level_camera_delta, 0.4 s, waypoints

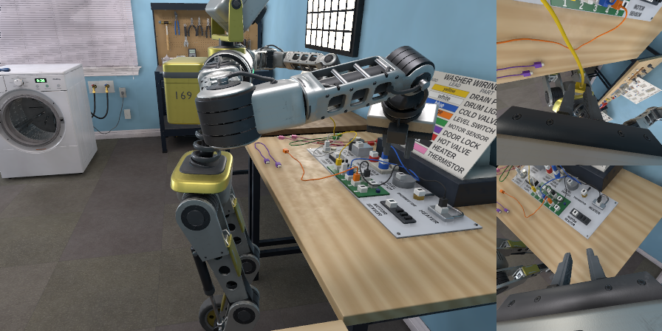R 305 241 660, 27 81 51, 88 0 -47, 28. L 232 299 1198, -36 75 -56, 17 -54 -83, 17. Base. Camera 515, 0 39 92, 100 0 0

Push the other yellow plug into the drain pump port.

R500500500500500500500 L581486552482535452483 B500500500
